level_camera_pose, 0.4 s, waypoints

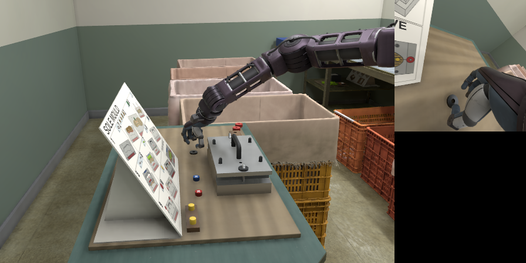R -23 449 1109, 0 100 -1, -64 1 77, 21, tips 14 16 90, 14 63 92, 5 36 62, -8 34 55, -18 33 50. Base. Camera 483, -1 34 94, 100 2 0
R494612527500600499436501577021t500500500i500500500m500500500r500500500l500500500 B500500500

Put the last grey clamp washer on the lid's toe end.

R494619527500600500436500577021m500500499
